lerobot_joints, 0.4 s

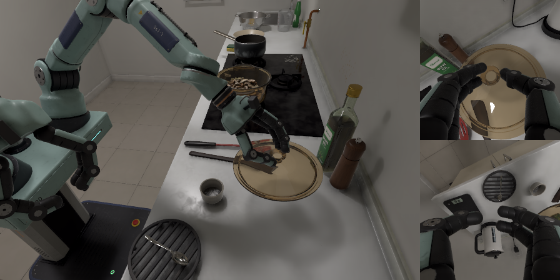R joints 1 -4 10 119 -48 57 -56, 509 -289 271, 37 -5 -93, 42 90 11, 24, tips 0 -24 159, 15 23 160, -15 23 161. L joints -19 51 -1 77 -65 18 118, 865 -18 162, 72 -23 -66, -45 -87 -19, 29, tips 0 31 176, 15 -15 179, -15 -26 178. Torso joints 522. Camera 807 -478 581, -18 74 -64, 98 19 -6
{"right_j1.pos": 1.5, "right_j2.pos": -3.6, "right_j3.pos": 9.6, "right_j4.pos": 119.2, "right_j5.pos": -48.1, "right_j6.pos": 57.4, "right_j7.pos": -56.5, "right_grip.pos": 16, "right_thumb_x.pos": 0.0, "right_thumb_y.pos": -24.4, "right_thumb_z.pos": 158.7, "right_index_x.pos": 15.2, "right_index_y.pos": 22.6, "right_index_z.pos": 160.4, "right_middle_x.pos": -15.2, "right_middle_y.pos": 22.6, "right_middle_z.pos": 160.7, "left_j1.pos": -19.0, "left_j2.pos": 51.0, "left_j3.pos": -0.8, "left_j4.pos": 77.3, "left_j5.pos": -65.2, "left_j6.pos": 17.5, "left_j7.pos": 118.1, "left_grip.pos": 19, "left_thumb_x.pos": 0.0, "left_thumb_y.pos": 30.9, "left_thumb_z.pos": 175.9, "left_index_x.pos": 15.2, "left_index_y.pos": -15.4, "left_index_z.pos": 178.6, "left_middle_x.pos": -15.2, "left_middle_y.pos": -26.5, "left_middle_z.pos": 178.0, "t1.pos": 522.5}

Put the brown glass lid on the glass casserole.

{"right_j1.pos": 1.5, "right_j2.pos": -3.7, "right_j3.pos": 9.6, "right_j4.pos": 119.3, "right_j5.pos": -48.1, "right_j6.pos": 57.3, "right_j7.pos": -56.4, "right_grip.pos": 16, "right_thumb_x.pos": 0.0, "right_thumb_y.pos": -23.6, "right_thumb_z.pos": 158.7, "right_index_x.pos": 15.2, "right_index_y.pos": 22.7, "right_index_z.pos": 160.3, "right_middle_x.pos": -15.2, "right_middle_y.pos": 22.7, "right_middle_z.pos": 160.6, "left_j1.pos": -16.9, "left_j2.pos": 38.5, "left_j3.pos": -3.0, "left_j4.pos": 90.1, "left_j5.pos": -64.2, "left_j6.pos": 15.7, "left_j7.pos": 118.0, "left_grip.pos": 10, "left_thumb_x.pos": 0.0, "left_thumb_y.pos": 12.4, "left_thumb_z.pos": 170.1, "left_index_x.pos": 15.2, "left_index_y.pos": 1.5, "left_index_z.pos": 170.7, "left_middle_x.pos": -15.2, "left_middle_y.pos": -10.5, "left_middle_z.pos": 173.0, "t1.pos": 522.6}
